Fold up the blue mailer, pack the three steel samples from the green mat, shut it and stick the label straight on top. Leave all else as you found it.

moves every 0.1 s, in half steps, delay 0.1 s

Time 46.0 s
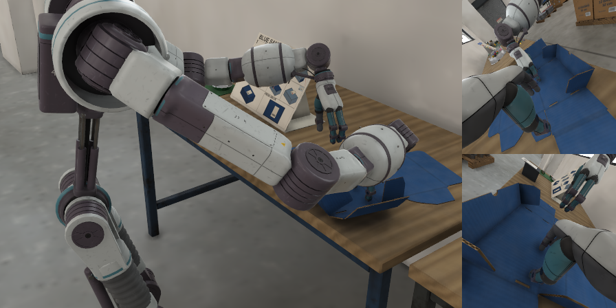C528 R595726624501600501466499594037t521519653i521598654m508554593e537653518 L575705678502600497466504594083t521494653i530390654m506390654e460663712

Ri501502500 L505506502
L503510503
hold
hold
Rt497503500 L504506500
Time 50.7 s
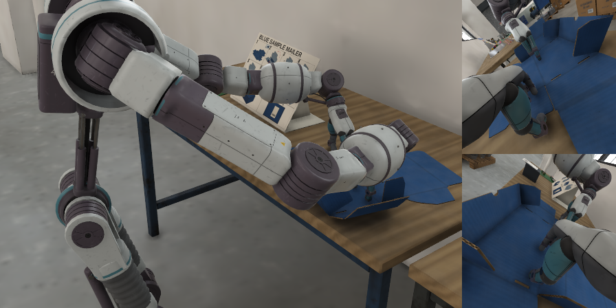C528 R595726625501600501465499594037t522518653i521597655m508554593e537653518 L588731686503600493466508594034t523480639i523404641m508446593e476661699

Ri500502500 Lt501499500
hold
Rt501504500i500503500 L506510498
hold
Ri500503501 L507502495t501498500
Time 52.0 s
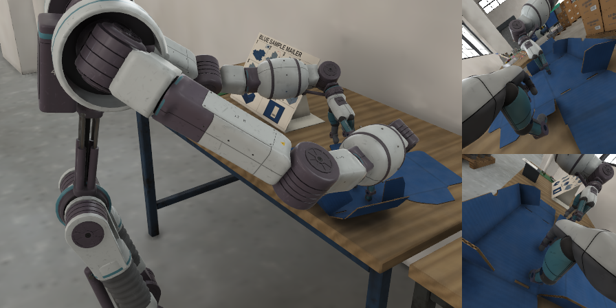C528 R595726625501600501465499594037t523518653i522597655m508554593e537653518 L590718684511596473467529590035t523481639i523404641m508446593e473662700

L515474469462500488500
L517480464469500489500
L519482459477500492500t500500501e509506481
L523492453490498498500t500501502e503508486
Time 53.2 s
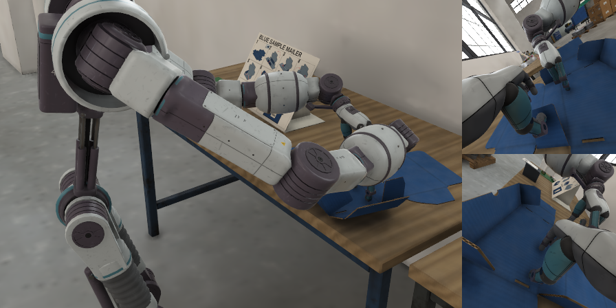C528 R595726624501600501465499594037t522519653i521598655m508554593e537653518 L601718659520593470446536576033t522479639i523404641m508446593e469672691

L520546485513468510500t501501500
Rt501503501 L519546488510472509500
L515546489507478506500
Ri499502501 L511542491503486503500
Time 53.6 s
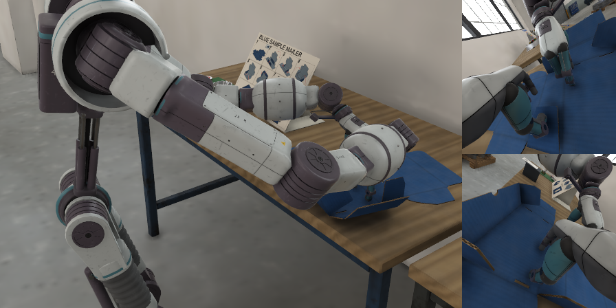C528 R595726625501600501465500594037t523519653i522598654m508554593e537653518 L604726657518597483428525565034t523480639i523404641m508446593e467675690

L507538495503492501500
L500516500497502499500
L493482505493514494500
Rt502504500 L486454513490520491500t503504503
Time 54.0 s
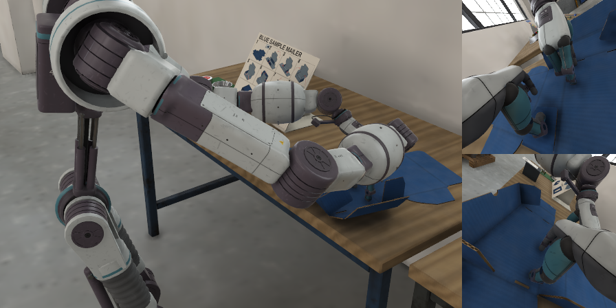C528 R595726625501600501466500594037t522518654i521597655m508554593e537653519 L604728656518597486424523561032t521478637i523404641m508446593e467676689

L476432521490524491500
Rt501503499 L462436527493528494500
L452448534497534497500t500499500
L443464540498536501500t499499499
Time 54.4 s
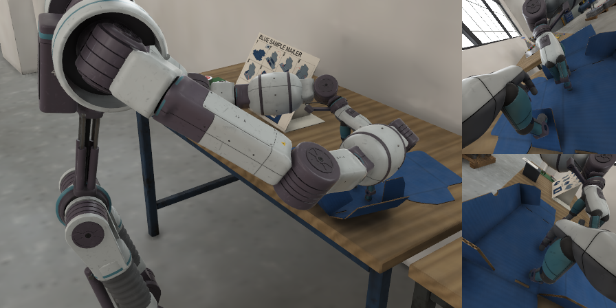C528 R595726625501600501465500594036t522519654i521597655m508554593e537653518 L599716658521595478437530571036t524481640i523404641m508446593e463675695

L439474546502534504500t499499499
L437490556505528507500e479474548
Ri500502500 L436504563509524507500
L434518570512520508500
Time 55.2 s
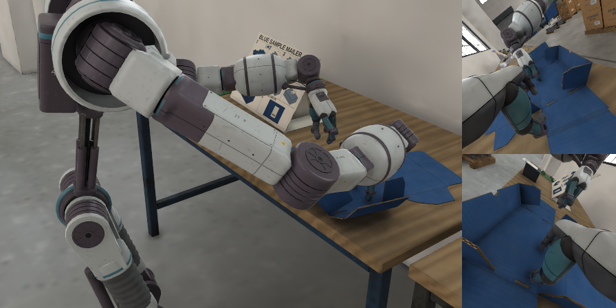C528 R595726625501600501465499594037t523518653i521597654m508554593e537653518 L571714681508598484464518591034t523480639i523404641m508446593e451668712

L461554565509502505500
L466558563509500505500
L472554556
L482550538503502503500
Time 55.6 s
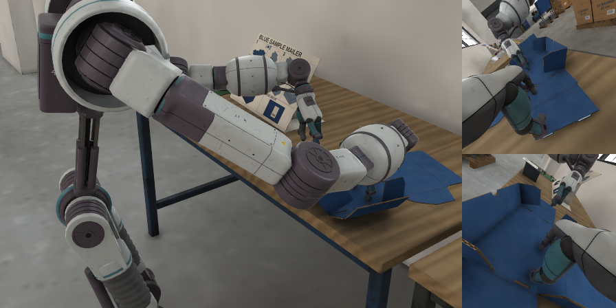C528 R595726625501600500465500594037t523519654i521597654m508554593e537653518 L561724695504599490465510593034t523480639i523404641m508446593e445667716

Rt501503500i499502501 L491548519503500503500
L503532501
L509516490
L510510483
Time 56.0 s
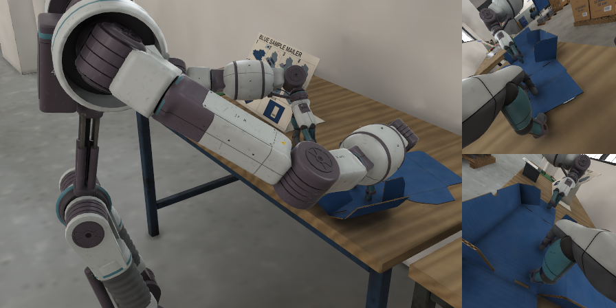C528 R595726625501600501465500594037t522518654i521597655m508554593e537653518 L558731700503600492465508593034t523480639i523404641m508446593e443668716

L510510483t500500501
L509510485
hold
Lt500497500
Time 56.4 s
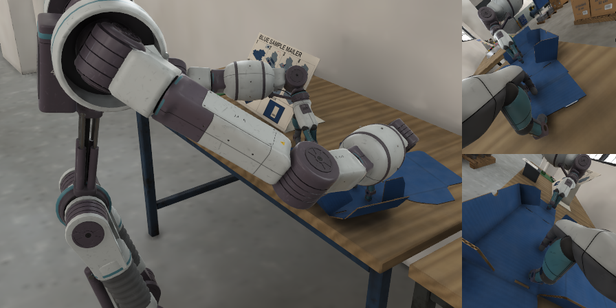C528 R595726625501600501465499594037t522518654i521596655m508554593e537653518 L559731698503600494465507593036t523482640i523404641m508446593e444668716

Ri500504500
Lt500496499
R499542498 L507506491t500495499
R499544498 L509496490
L509484490496502500500t500494498
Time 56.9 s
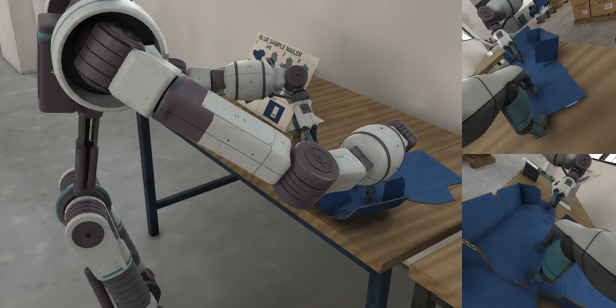C528 R595726625501600501465500594037t522518653i521597654m508554593e537653518 L559731698503600494465507594037t523482640i523404641m508446593e444668716

L510474487493500499500
L511468484490500498500
Rt501504499 L510466483488500497500t499492497e496496506
L513462479485500496500t499492496
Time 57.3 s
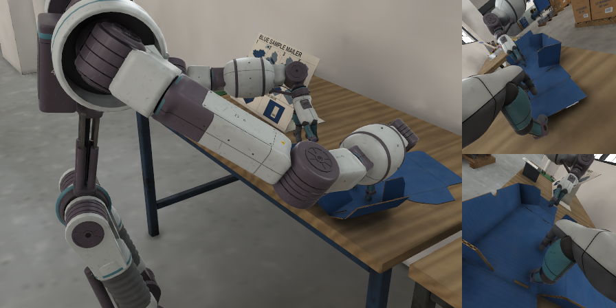C528 R595726625501600501465500594037t523518653i522597654m508554593e537653519 L559726697504599491465510593037t523483641i523404641m508446593e444668716

Ri499504501 L515460474482500495500t499492496
Rt501505500 L518456466482502495500t499492496
L518456462481502495500
L521450458481500495500t499497499
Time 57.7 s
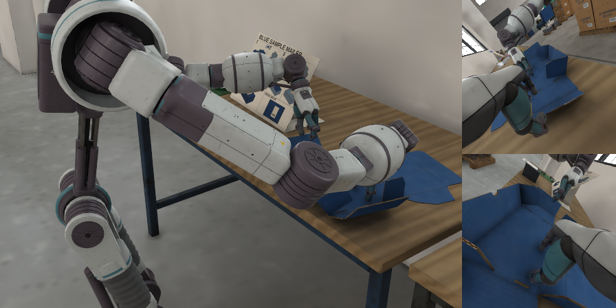C528 R595726625501600501465499594037t522518653i521597654m508554593e537653518 L561716693508598481466521592032t524477638i523404641m508446593e443667717

Ri500504501 L523446457481500495500
L526444449482500493500t499499501
Rt501504501 L527448442480502494500t499500501
L530454433480502494500t499500501
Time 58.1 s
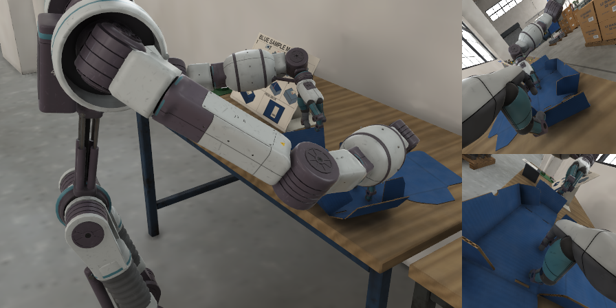C528 R595726625500600502465499594037t523519653i522597655m508554593e537653518 L564704683512594469467533588031t523476637i523404641m508446593e444669715

R497546499i499504500 L532464427481500495500t499501501
L534478422482500495500e521518469
L536488421485500496500
L535496426487500495500t500501501
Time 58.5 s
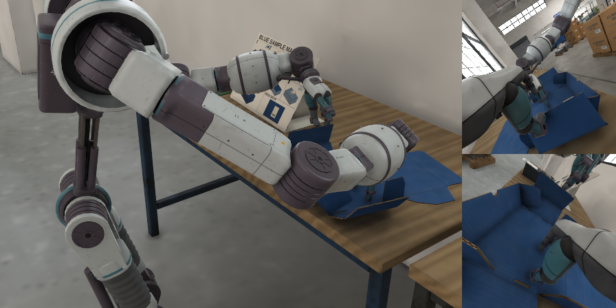C528 R595726625501600501465499594037t523519653i522597655m508554593e537653519 L570694668516589457469546583032t522478638i523404641m508446593e448672709

L532500438488500497500
L513502484t500501501
L494500537t501502501
L482500573
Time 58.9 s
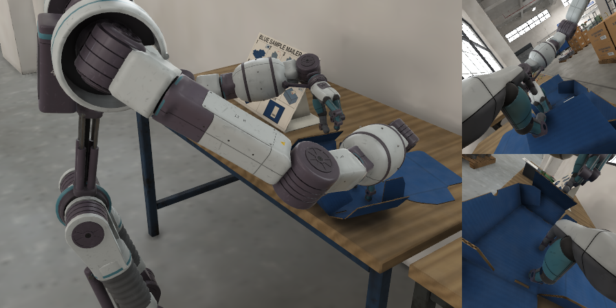C528 R595726625501600501465500594037t523519653i521597655m508554593e537653519 L574692655518585451471552580033t522478639i523404641m508446593e452675703

L477502578
L481502572501500502500t501501500
L484500564505500502500t501500499
L488498553513500505500
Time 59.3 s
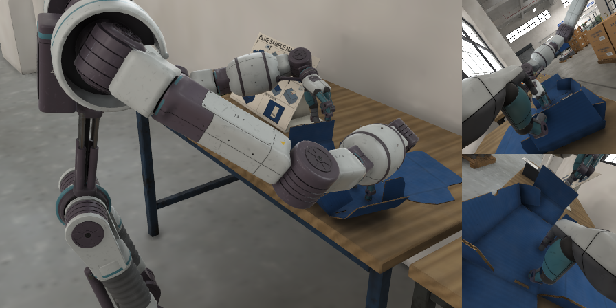C528 R595726625501600501465500594037t523518654i521597655m508554593e537653519 L569691670518585451471553580035t523480640i523404641m508446593e447673709

L490496543519500509500
L495492535524500511500
L498492529529500511500e503458538
L500496520521500508500
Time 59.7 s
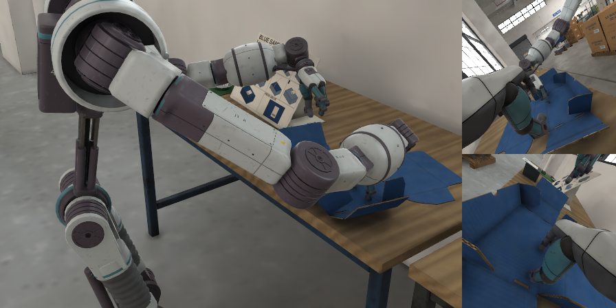C528 R595726625501600501465500594037t523519654i522597655m508554593e537653519 L565689680514591462468541586035t524480639i523404641m508446593e445668716

L504502509509500505500
L505508502
Ri499504501
hold
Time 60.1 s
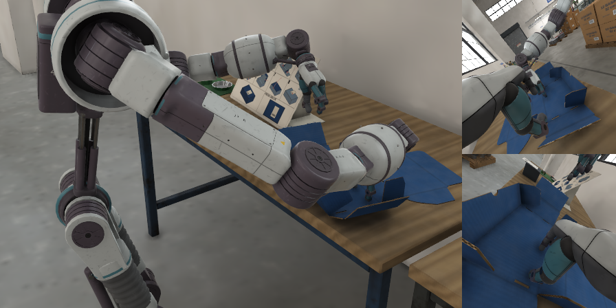C528 R595726625501600501465500594037t523519654i521597655m508554593e537653519 L564689683511595471467531589035t523480639i523404641m508446593e446664719

Rt501504499
L507506501
L509506500
hold
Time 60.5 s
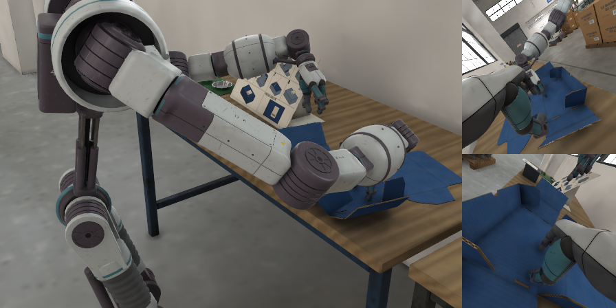C528 R595726625500600502465499594037t523518653i521597655m508554593e537653518 L564688682511595471467531589035t523480639i523404641m508446593e446664719

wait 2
Rt500505501 Lt500500501i500498501
Ri498505500 Lt500510506i500485502m500497510
Lt501532509i501466500m498475535
Lt499551499i505455496m497429545
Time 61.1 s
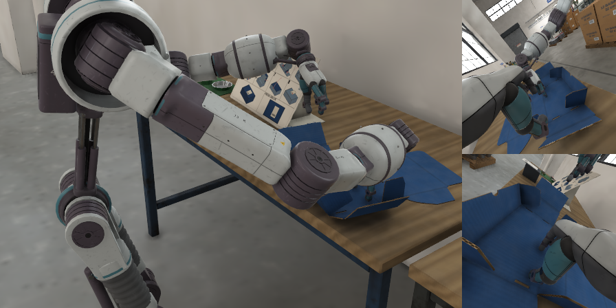C528 R595726625501600501465499594037t522519653i521597655m508554593e537653519 L564688682511595471467531589047t524487643i523394643m508444600e446664719

Ri499505500 Lt498550486i506459492m498407526
Rt501504500 Lt497531483i505470488m500424501
Lt499512489
Lt499503496m500486494
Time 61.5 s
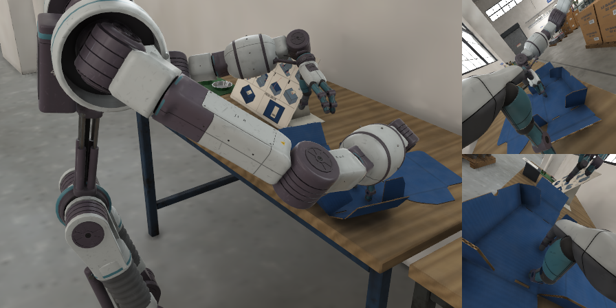C528 R595726625501600500465500594037t522519653i521597654m508554593e537653519 L564688682511595471467531589119t522542633i529344633m506348635e446664719

Lt500502498
R499540498 L510506502497496503500t500497501i501503503m500501503
R500528500 L520504500492484512500t500494504i500506506m500505505
R502516499 L527502497488474518500t500494507i500509509m500505505
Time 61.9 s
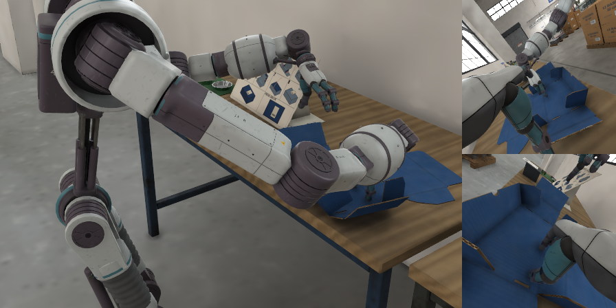C528 R595726624501600500465500594037t522519653i521598654m508554593e537653519 L565688682510595470465532588119t522542631i530342632m506341634e446664719

R503504501 L529502496486470519500t500496506i500505505m500506505
R496494502500506500500 L523502499484468518500t500496505i500505504m500505505
R479490502500514500500t500501500i500501501e494496470 L520504500484468518500t500497502i500502501m500501500
R463494501500520500500t499498500i501497500e489500455 L517506499485470520500t500493503i500506503m500502500
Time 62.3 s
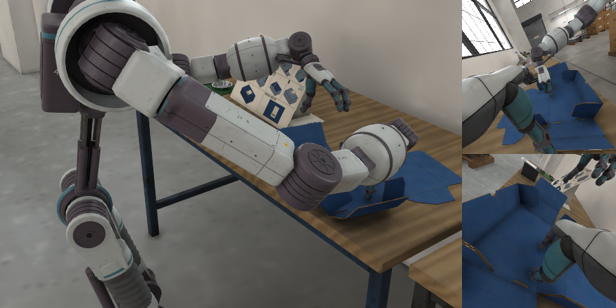C528 R595725625500600500468500595036t523522654i520602655m508554593e537653517 L571688682505592461442534574119t522536639i530350639m506348640e447665718

R454504498500524500500t498497500i501496500 L514512498485470520500t500501500i500501501m500501501
R449510498501526502500 L515516500485468520500t500499500i500501500m500501501
R452506499501528502500i500498500 L514514503486468519500t500494503i500504502m500503501
R454510500501524502500 L513514505486470517500t500501500i500499500m500501501
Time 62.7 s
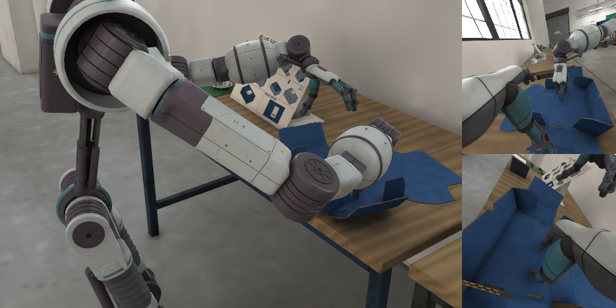C528 R586723625501600500485500599036t522520654i521598655m508554593e534654507 L574688681501588452422531555119t522534640i530352641m506350640e446667717

R465520500501516502500 L509520505484470518500t500499500i500500501
R478526499500510500500 L510524502485470520500t500495503i500504502m500503502
R491530500 L511524500486468519500t500503498i500498499m500499500
R496532500 L514528496486468519500
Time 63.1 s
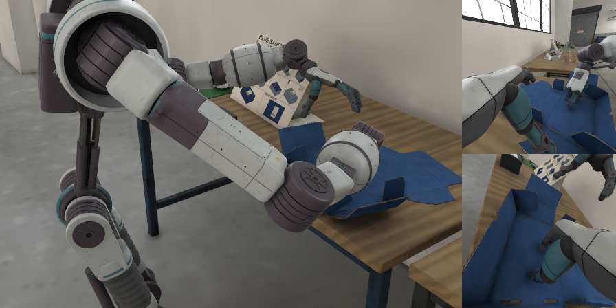C528 R580726625501600500497500600036t521519654i521597655m508554593e531656501 L577690682501582443409524533119t522529643i530355643m506352642e443669716

R498542496i500501500 L515534495485470520500t500505497m500498499
R498550496 L519538494485470520500
L525540493486470519500
R498550494i500502500 L530538494486468519500
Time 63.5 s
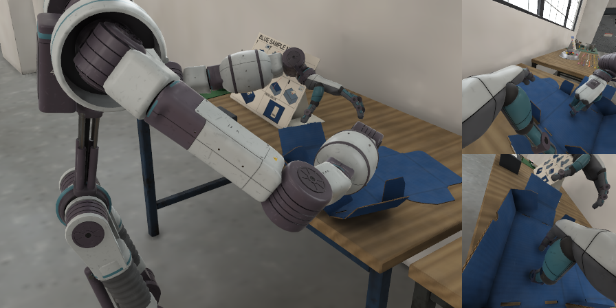C528 R580726626501600501497499600037t521518653i521595654m508554593e531656502 L579695680503576435401513510119t522534640i530351640m506350641e441671714

Rt500501500i500503500 L534536492486468519500
L535532491486470519500e504508489
Ri500503501 L535532491486470517500e508508488
Rt501502500 L534534492487470516500
